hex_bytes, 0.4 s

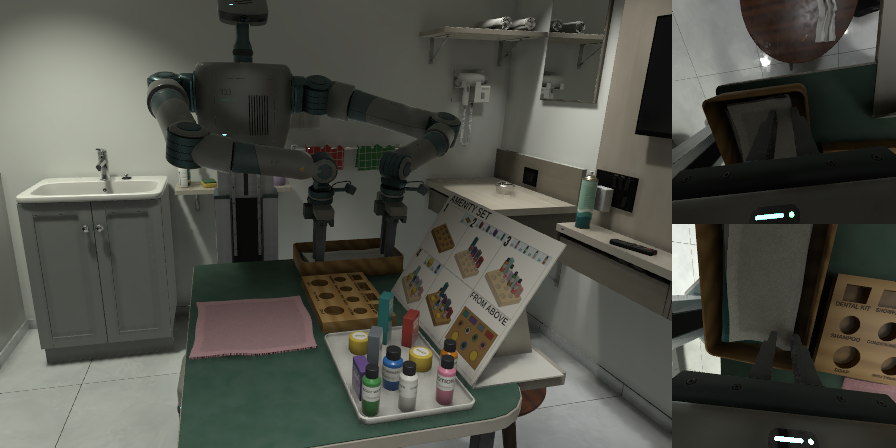R -39 471 1276, -3 99 12, 24 12 -96, 23. L 154 470 1323, -3 99 12, 23 12 -96, 23. Base. Camera 525, 1 28 96, 100 -2 0

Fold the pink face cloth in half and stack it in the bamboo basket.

7F97D1626738808802D108007D062E73E8117FFD17800800800
